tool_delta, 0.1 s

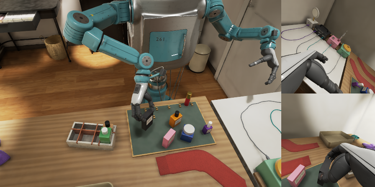R 30 634 463, 38 87 -32, -65 0 -76, 47, tips 15 14 124, 21 76 125, 4 76 125. L 586 594 683, -73 41 -55, -69 -44 58, 96, tips 15 12 123, 21 -106 124, 4 -106 125. Base. Camera 802, 0 74 68, 100 0 0

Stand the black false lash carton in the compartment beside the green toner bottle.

R485538463507500487485t501511499i500493499m500496499 L500500500500500500500 B500500500
